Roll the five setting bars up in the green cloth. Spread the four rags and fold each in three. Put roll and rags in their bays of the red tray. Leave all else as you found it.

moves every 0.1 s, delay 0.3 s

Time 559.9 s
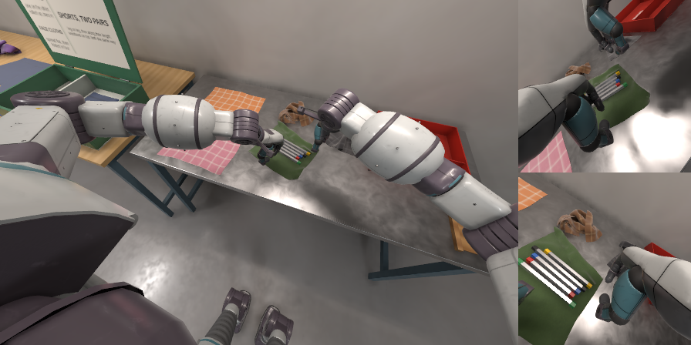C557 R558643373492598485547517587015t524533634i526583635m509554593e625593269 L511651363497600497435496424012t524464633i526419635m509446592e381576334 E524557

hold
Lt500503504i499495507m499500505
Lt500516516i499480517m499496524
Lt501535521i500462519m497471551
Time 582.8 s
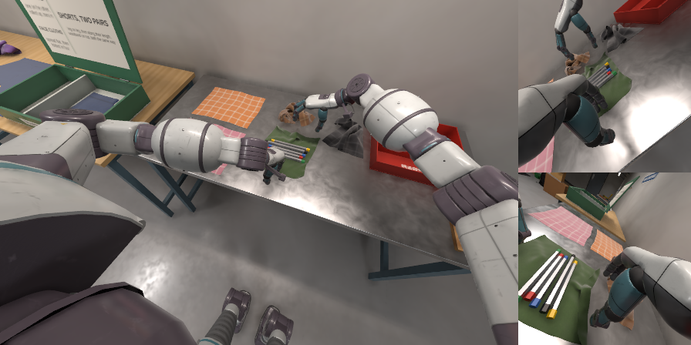C557 R553644409486598511415483551093t521496654i530609655m506609655e612586286 L513658349498600496450495413052t522478653i530406654m506405654e386587332 E524557

R494503478497514500500t501513502i500496499m500499499 L484500521502501499500
R493503478498515500500t500502500i500498500m500498500 L484499522502501499500
R493506476498515500500t500502499i500495500 L485499521
R493506475498515499500t500500499i500496501m500496501 L485499520501501499500
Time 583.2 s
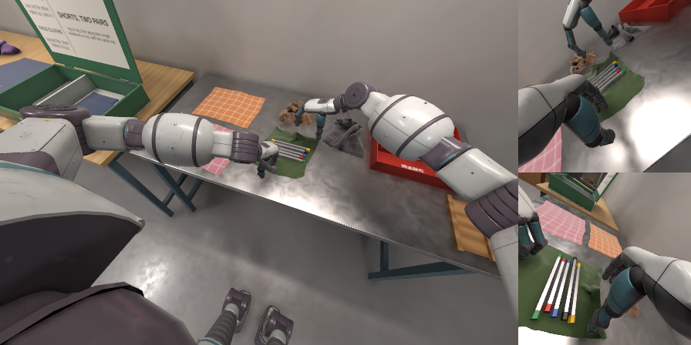C557 R552644401489599509425486564088t521491653i530599655m506599654e623583278 L508657355498600498449497414052t521478653i530406655m506406654e381583330 E524557

R493506475498516499500t500507499i500497500m500496500 L487500519502501498500
R492508475498516499500t500510500 L489500515
R491508475498516500500t500510500e506510486 L492500510
R492508475498516499500t500510500 L496500507
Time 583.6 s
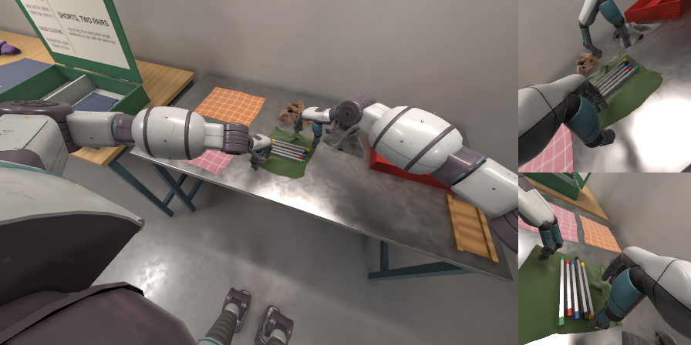C557 R549646390492599508443489581079t522497654i530595655m506597655e630582271 L501657365500600500448500415052t521478653i530406655m506406654e375578328 E524557

R492508476498517499500t500511500 L498501503
R492509476498517499500t500512500
R492509476498516499500t500503500i500498500m500499500 L500501500
R492509476499515499500t501514499i500490499m500495499 L500501500
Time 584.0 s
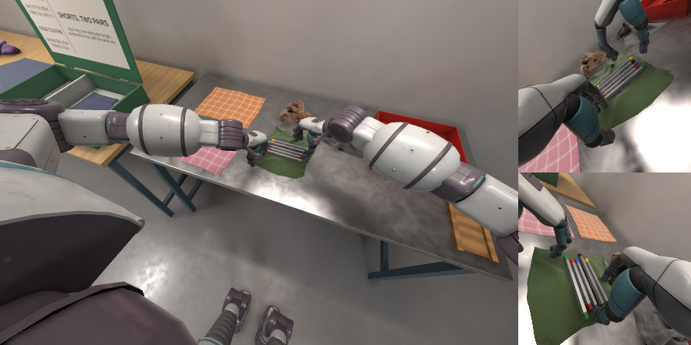C557 R546649379495600506463492593064t522510653i530594654m506594654e633586264 L498657369501600501448501415052t521478653i530406655m506406654e372576327 E524557

R492509477499515499500t500502500i500501500m500500501e495517493 L500502500
R493509479498515499500t500504500i500503500m500501500 L500502500
R493509480498514498500t499499500 L500502500
R493509481498512498500 L500501500
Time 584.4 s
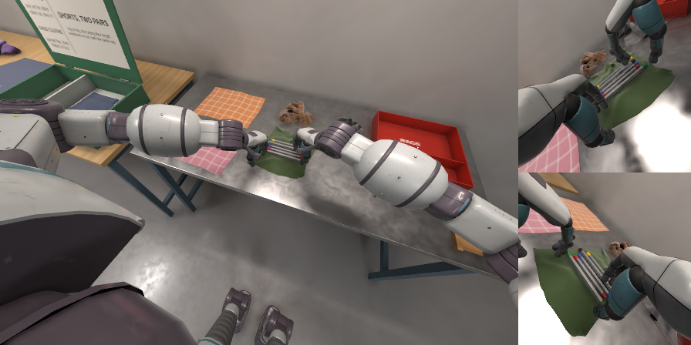C557 R543653369496600505486494599049t522521653i530589654m506592654e632595259 L498657369501600501448501415052t521478653i530406655m506406654e372576327 E524557

R493508482499511499500 L500502500
R495508484499510499500 L500502500
R495506486499509499500 L500502500
R496506489498508499500 L500502500
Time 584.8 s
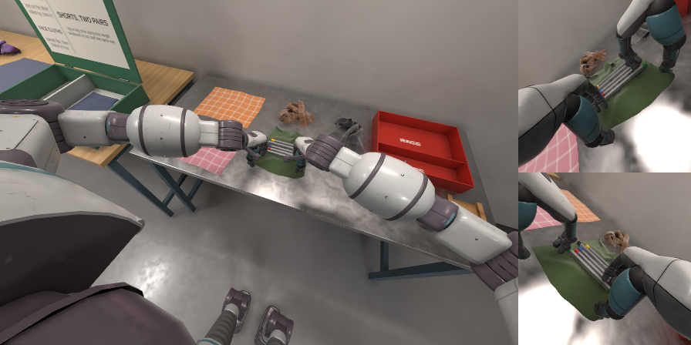C557 R540656360499600504505496600052t522522653i530594654m506594654e629601256 L498658369501600501448501415052t521478653i530406655m506406654e372576326 E524557

R496504492499506499500e495504502 L500502500
R497503494499504499500
R499501496
hold
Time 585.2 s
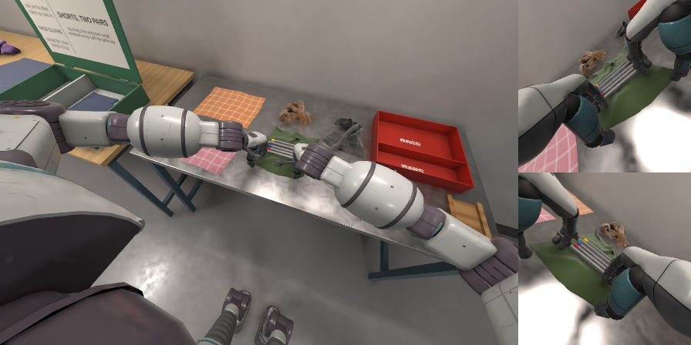C557 R538658355499600503518498598052t521522653i530594654m506594654e626606255 L498658369501600501448501415052t521478653i530406655m506406654e372577326 E524557

hold
hold
R500504501 L500504500
R500508501 L500507500e501500501
R500511501 L500510500
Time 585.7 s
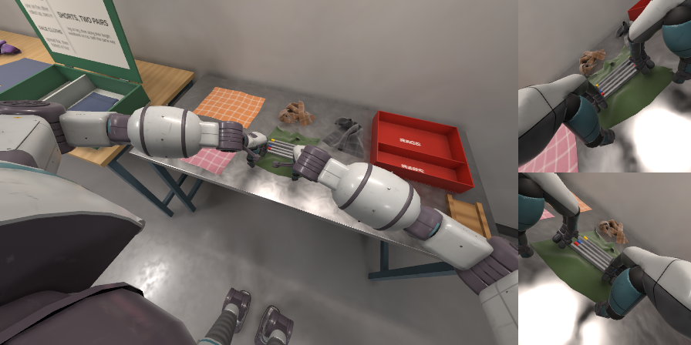C557 R538659353500600502520498598052t521522653i530594654m506594654e625607255 L498659369501600501448501415052t521478653i530406655m506406654e372577326 E524557

R501510502 L500510500
R501509502 L500510499
R500507501 L500507500
R500504500 L500504500
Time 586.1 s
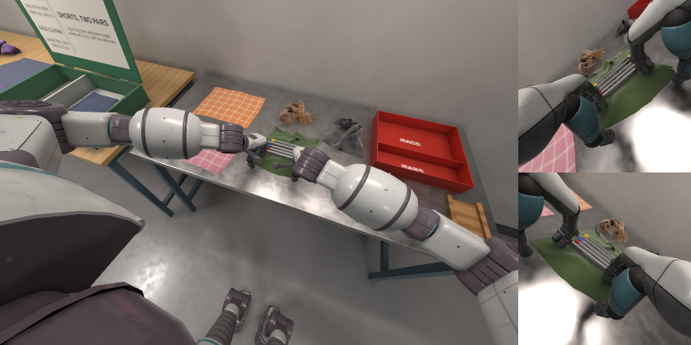C557 R538662354501600502520498598052t521522653i530594654m506594654e625608255 L498661369501600501447502415052t521478653i530406655m506406654e373577327 E524557

hold
hold
Rt501502500i500499500m500499500 Lt500499500i500502500m500502500
Rt501503500 Lt500497500m500501500
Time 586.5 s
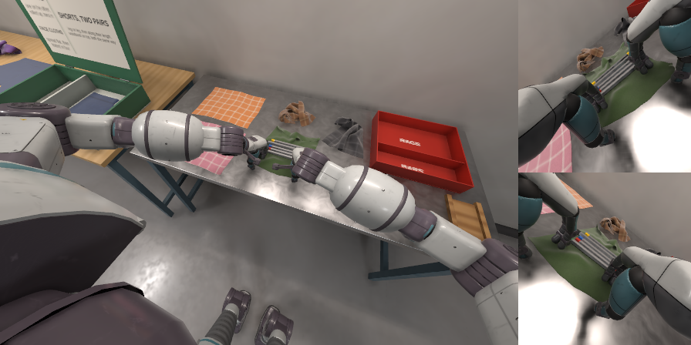C557 R538664355500600502520498598052t521522653i530594654m506594654e624609255 L498664369501600501448502415052t521478653i530406655m506406654e374579327 E524557

Rt501508500i500496500m500498500 Lt501491499i500506499m500503499
Rt501514498i500492499m500496499 Lt501484498i500510499m500505499
Rt502519497i500489498m500495499 Lt502481497i500511498m500506499
R501504502t502523495i500487497m500492498 Lt502477495i500514497m500508498
Rt500493502i500504501m500500501 Lt499509502i500496501m500499501
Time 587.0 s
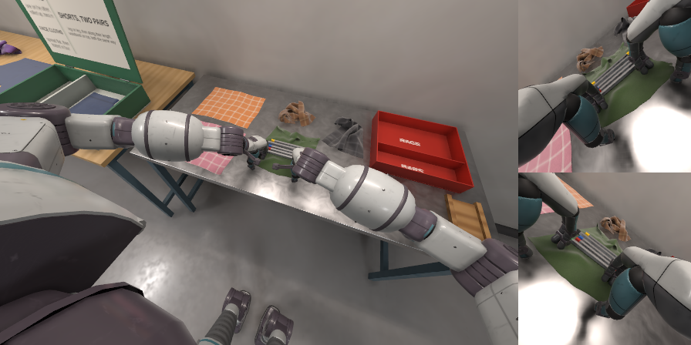C557 R538664354500600501520499598048t521524653i530592654m506593654e625609255 L498663369501600501447501415048t521476653i530409654m506408654e373579327 E524557

Rt499484503 Li500492502
Rt498478504i500511503m500505502 Li500488503m500494503
Rt498482502i500504501m500502501 Lt499511502i500492502m500496502
Rt499493501i500499500m500498500 Lt500507501i500497501m500500501
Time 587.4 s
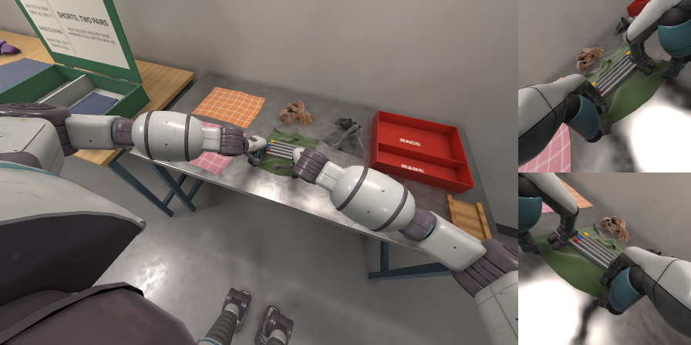C557 R538664355500600502520498598026t523539651i530584653m506587653e624609255 L498664369501600501448502415026t522461651i530417653m506413653e373579326 E524557

Rt500499501i500497500 Lm500501501
Rt500502501m500498500 Lt500499501i500503500m500502500
Rt500501500i500499500 Lt500499500i500503499
Rt501508499i500495499m500497500 Lt501492499i500507499m500503499
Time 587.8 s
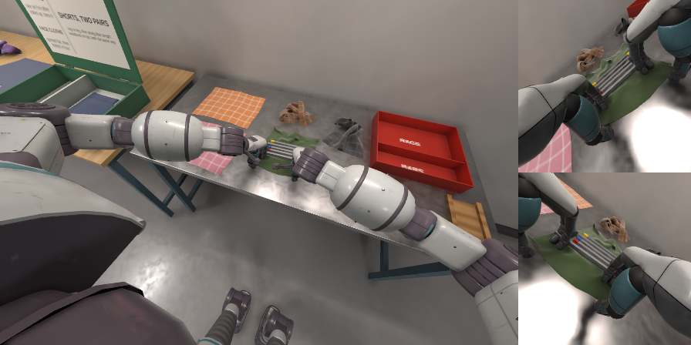C557 R538664355500600502520498598044t521526653i530591655m506590655e624609255 L498663369501600502448502415043t521472653i530408655m506410655e373579327 E524557

Rt501516497i500490498m500494499 Lt501484496i500512497m500506498
Rt502521495i500487497m500493498 Lt502479495i500514497m500507498
Rm500494498
Rt499491502i500506502m500503501 Lt499510503i500494502m500497502
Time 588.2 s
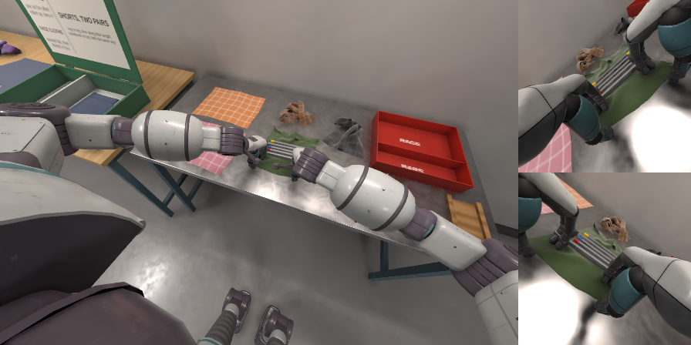C557 R538664355500600501520499598038t521528653i530586654m506587655e624609255 L498663369501600501447501415038t521471653i530413655m506413654e373579327 E524557

Ri500511503 Li500489503
Rt498483504i500513503m500507502 Li500487503m500494503
Rt499488502i500508501m500503501 Lt499509501i500491501m500496501
Rt499492502i500502501m500498500 Lt500505501i500497501m500499501
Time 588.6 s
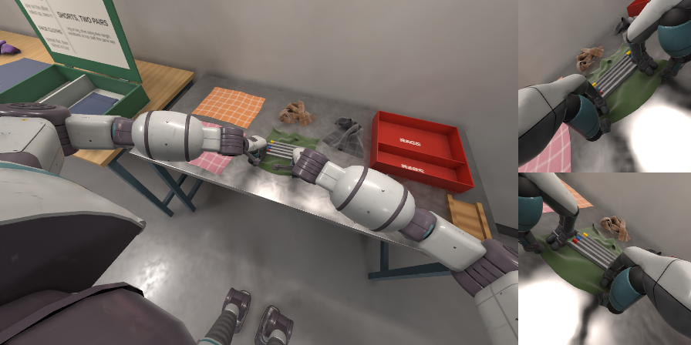C557 R538664354500600502520498598013t523545650i530576652m506581653e624609255 L498664369501600501448502415013t523454650i530423652m506419653e373579326 E524557

Ri500498500 Li500500501m500500501
Rt500500501i500495500m500496500 Lt500499501i500504500m500504500
Rt500502500i500495499m500499500 Lt500495499i500505499m500502499
Rt501509498i500492498m500497499 Lt501483496i500513497m500506498
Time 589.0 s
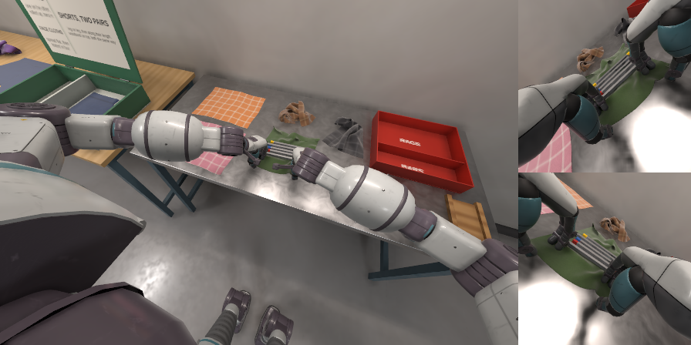C557 R538664355500600502520498598035t521533653i530589655m506587655e624609255 L498663369501600502448502415035t521467653i530411655m506414655e373579327 E524557

Rt501515496i500489497m500495498 Lt503475493i500518495m500508497
Rt502520494i500487496m500493497 Lt503472490i500518494m500510496
Rt503524491i500485495m500492497 Lt502481493i500513496m500508498
Rt502515495i500491497 Lt501491497i500508498
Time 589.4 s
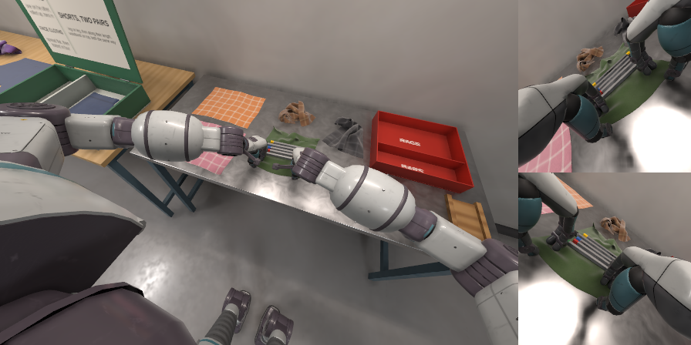C557 R538664355500600502520498598025t521536653i530581654m506582654e625609255 L498664369501600501448501415019t522459651i530421654m506419654e373579327 E524557

Rt500506498i500495499m500497500 Lt501496499i500506499m500501501
Rt501508498i499493498m500498500 Lt501497500
Rm500498500 Lt500499501i500504499m500500501
Rt501510497i500491497m500497500 Lt500498500i499505499m500501501
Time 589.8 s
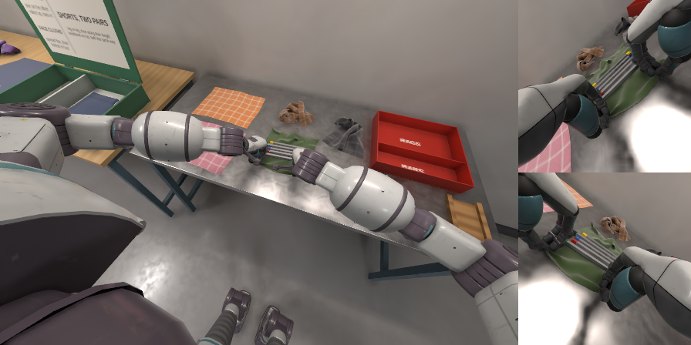C557 R538664354500600502520498598000t523554647i530571651m506574651e624609255 L498664369501600501448502415000t523446648i530427652m506428651e373579326 E524557

Ri500490497m500497500 Lt500497500
Rt502513495i500487496m500496499 Lt501494499i500507499m500502500
Rt502514494i499485495m500496499 Lt502488496i500510497m500504499
Rt502515494m500496499 Lt502484493i500513495m501506498
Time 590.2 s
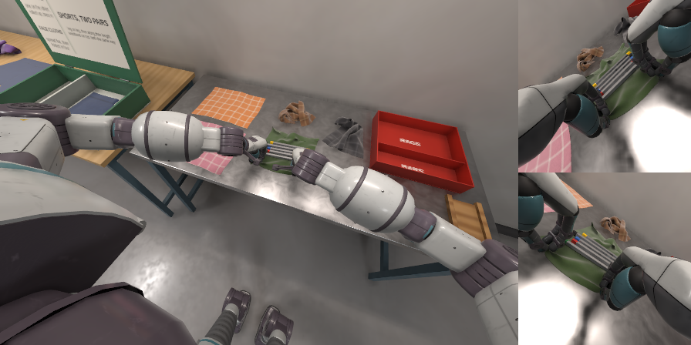C557 R538664355500600502520498598000t523555648i530572652m506572651e624609255 L498664369501600501448502415000t522447649i530428653m506428653e373579327 E524557

Rt503516493i499484494m500496499 Lt502481492i499515494m501507498
Rt503517493i500484494m501496499 Lt502480492i499516494
Rt503518493i500483494m501495499 Lt503479491i499517494m500506498
Lt503479490i500518493m500507497
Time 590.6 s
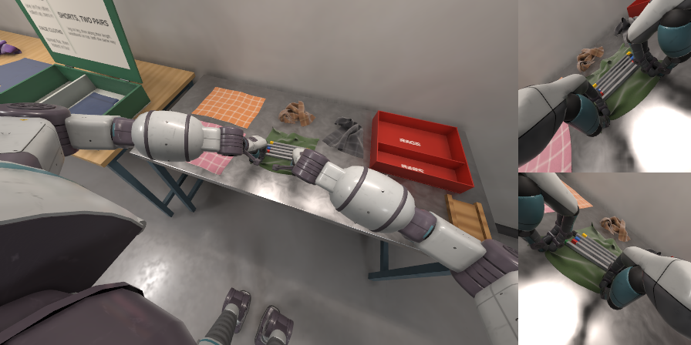C557 R538664355500600502520498598000t522556648i529571653m506569651e624609255 L498664369501600502448502415000t522447650i530429653m506430652e373579327 E524557

Rt503518492i500482493m500494498 Lt503478490i500519493
Rt503519491i500481492m500493497 Lm500507497
Li499519492
Rm500493497 Lt503477489i499519492m500507497
hold
Ri497483493
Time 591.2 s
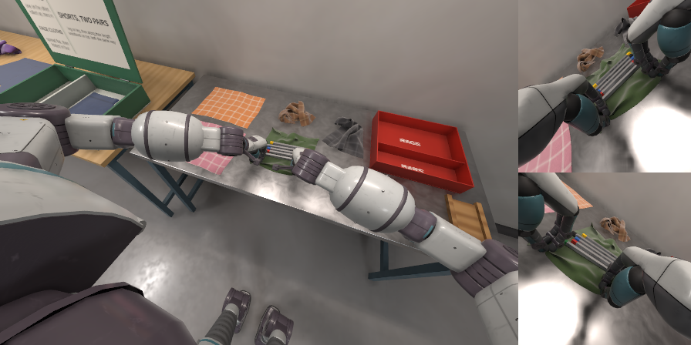C557 R538664355500600502520498598000t522558649i531568653m506568652e624609255 L498663369501600502448502415000t523446650i530430654m506433652e373579327 E524557

hold
R500501501 L500502501t503476489
R501498503m501493497 L501499503
R502495505i500482492 L501496505
R503491507 L502492506
